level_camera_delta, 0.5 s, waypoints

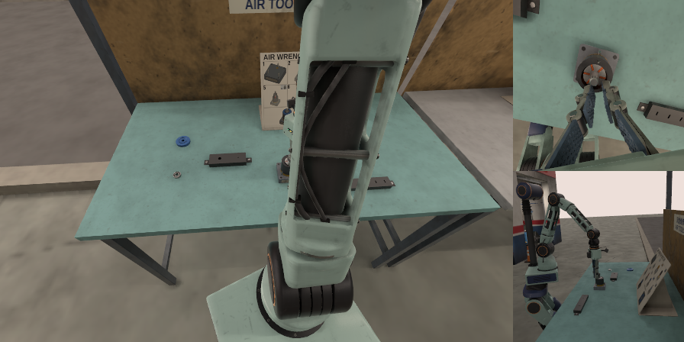R 128 525 466, 0 100 0, 83 0 56, 15. Camera 624, 0 78 63, 100 0 0

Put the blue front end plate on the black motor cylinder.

R499462498506500505540
